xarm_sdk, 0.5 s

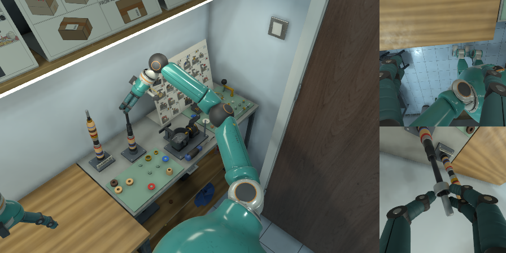R 680 -160 280, 29 55 -79, -68 70 24, 18, tips 0 -19 146, 12 18 147, -12 14 145. L 293 328 396, 0 0 -100, 0 -100 0, 126, tips 0 75 145, 12 -74 147, -12 -74 147. Base. Camera -176 228 1058, 55 -46 -70, -64 -77 1
right.set_servo_cartesian([680.5, -160.0, 280.3, 163.2, 34.9, -145.8])
right.set_gripper_position(123)
right.move_thumb(0.0, -19.2, 145.6)
right.move_index(11.5, 18.3, 146.9)
right.move_middle(-11.5, 14.0, 145.4)
left.set_servo_cartesian([292.6, 327.8, 396.1, 180.0, 0.0, 0.0])
left.set_gripper_position(850)
left.move_thumb(0.0, 75.1, 145.4)
left.move_index(11.5, -74.1, 146.5)
left.move_middle(-11.5, -74.1, 146.5)
base.move(0.0, 0.0, 0.0)

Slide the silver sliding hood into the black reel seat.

right.set_servo_cartesian([680.5, -160.1, 218.8, 163.1, 34.9, -145.8])
right.set_gripper_position(23)
right.move_thumb(0.0, -14.7, 144.4)
right.move_index(11.5, 11.7, 145.0)
right.move_middle(-11.5, 13.8, 145.5)
left.set_servo_cartesian([292.6, 327.7, 396.1, 180.0, 0.0, 0.0])
